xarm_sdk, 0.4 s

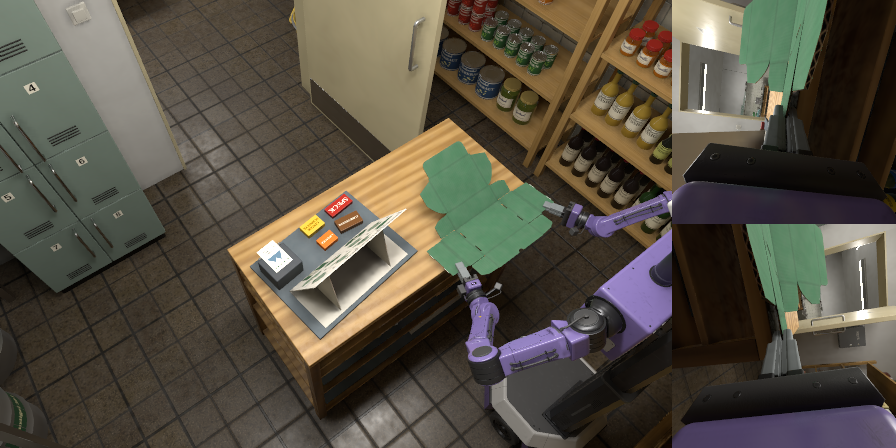R 504 -218 886, 93 35 -13, 14 0 99, 2. L 508 238 884, 93 -33 -13, -14 1 -99, 6. Base. Camera 43 1091 2583, 44 -30 -85, -58 -81 -2
right.set_servo_cartesian([504.5, -218.3, 885.9, 97.6, -2.5, 110.3])
right.set_gripper_position(15)
left.set_servo_cartesian([507.8, 238.2, 883.7, -97.7, -2.3, -109.3])
left.set_gripper_position(54)
base.move(0.0, 0.0, 0.0)

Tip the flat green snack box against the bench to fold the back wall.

right.set_servo_cartesian([500.6, -220.7, 862.8, 89.9, -0.1, 110.5])
right.set_gripper_position(0)
left.set_servo_cartesian([505.2, 240.7, 862.9, -90.0, 0.1, -109.5])
left.set_gripper_position(0)
base.move(0.1, 0.0, 0.0)
